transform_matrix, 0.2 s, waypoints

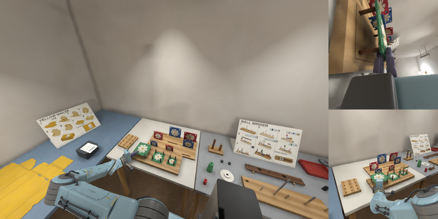R 391 -388 66, -51 -86 -1, 0 -1 100, 6. Base. Camera -29 100 818, 30 -82 -50, -94 -34 0
matrix: 0.863 -0.003 -0.505 0.391 -0.505 -0.007 -0.863 -0.388 -0.001 1.000 -0.008 0.066; gripper: 0.006
base: 0.000 0.000 0.000

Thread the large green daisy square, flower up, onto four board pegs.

matrix: 0.863 0.008 -0.506 0.391 -0.506 -0.012 -0.863 -0.388 -0.013 1.000 -0.006 0.060; gripper: 0.000
